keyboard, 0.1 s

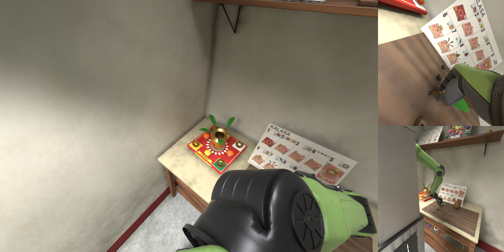R 420 840 267, 27 93 -25, 66 1 75, 0, tips 15 38 124, 16 58 125, 7 45 65, -10 42 57. Base. Head -50 45. Camera 1650, 0 71 71, 100 0 0

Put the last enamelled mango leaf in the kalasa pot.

> r6 w1
